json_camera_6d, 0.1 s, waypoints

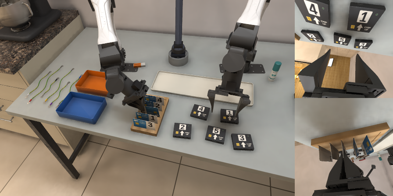R -21 44 851, 70 61 36, 31 -72 62, 0. L 268 48 757, -14 97 20, 93 20 -30, 75. Camera 692, -10 -68 -72
{"right": {"position": [-0.021, 0.044, 0.851], "rotation": [-0.640, 0.322, 0.698, 0.313, -0.720, 0.619], "gripper": 0.000}, "left": {"position": [0.268, 0.048, 0.757], "rotation": [0.332, -0.140, 0.933, 0.932, 0.200, -0.302], "gripper": 0.075}}

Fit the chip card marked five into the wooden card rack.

{"right": {"position": [-0.021, 0.044, 0.852], "rotation": [-0.649, 0.319, 0.691, 0.312, -0.717, 0.623], "gripper": 0.000}, "left": {"position": [0.272, 0.038, 0.752], "rotation": [0.334, -0.143, 0.932, 0.932, 0.200, -0.303], "gripper": 0.075}}
